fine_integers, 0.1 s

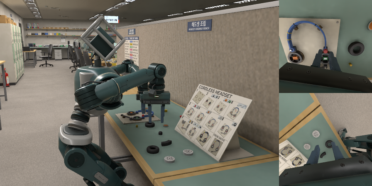R 198 -452 182, 0 0 -100, -94 35 0, 39. L 328 91 61, 0 -1 -100, -20 -98 1, 23. Base. Camera -196 -1419 517, 31 93 -21, 95 -31 0
19820,-45182,18228,-17936,25769,1,3918,32784,9054,6061,31193,-3122,44,2322,0,0,0

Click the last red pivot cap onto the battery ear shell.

19822,-45177,18221,-17939,25769,5,3918,35473,8799,7961,31275,-2168,47,3161,-1,-18,0
